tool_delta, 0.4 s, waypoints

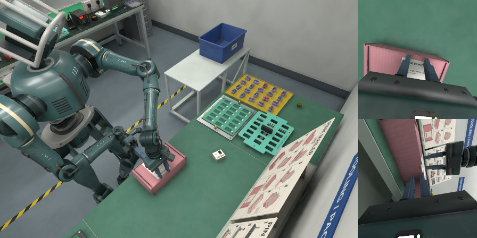R -221 907 576, 72 8 -69, 7 -100 -5, 14. L -119 875 478, 17 97 -17, -70 0 -72, 35. Base. Camera 1755, -4 74 67, 100 6 0

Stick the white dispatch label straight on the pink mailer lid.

R500500504500500500499 L500500502500500500500 B500500500
